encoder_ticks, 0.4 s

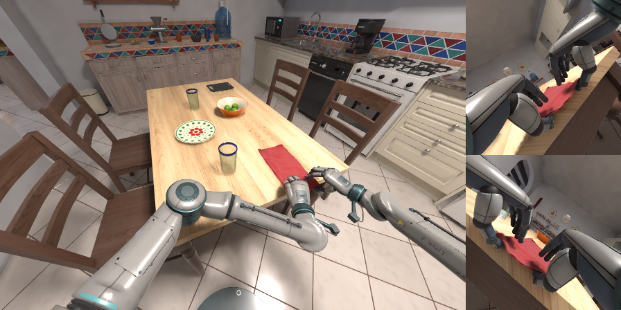R joints 107 104 54 110 4 -30 -95, 511 -340 23, 53 38 -76, 62 44 65, 31, tips 15 23 122, 21 70 123, 4 69 123, -13 69 120, -28 70 107. L joints 83 -15 73 88 -30 113 -111, 479 -262 19, 63 -11 -77, -76 12 -64, 29, tips 16 -24 122, 21 -68 123, 4 -68 123, -13 -69 119, -28 -71 107. Torso joints 649. Camera 132 -3 540, 73 -3 -69, -4 -100 0
3262,3228,2664,3300,2089,1704,962,31,15,23,122,21,70,123,4,69,123,-13,69,120,-28,70,107,2987,1877,2881,3053,1706,3333,787,29,16,-24,122,21,-68,123,4,-68,123,-13,-69,119,-28,-71,107,649

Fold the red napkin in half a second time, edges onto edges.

3262,3235,2660,3300,2091,1696,958,18,15,30,122,21,62,123,4,61,123,-13,61,120,-28,64,107,2982,1877,2878,3060,1696,3345,784,15,15,-32,122,21,-61,122,4,-61,123,-13,-62,119,-27,-64,107,648
